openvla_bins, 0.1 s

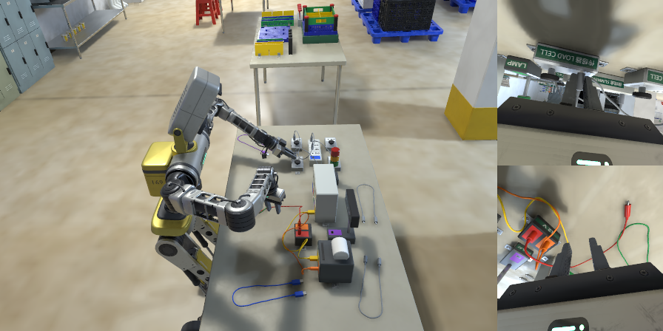R 104 181 1532, 20 71 68, -85 -21 47, 32. L 237 -51 1966, 84 47 27, 8 -61 79, 13. Base. Camera 1208, -7 -80 -60

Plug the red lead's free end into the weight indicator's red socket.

119 121 141 110 120 135 74 128 128 128 128 128 128 0 128 128 128
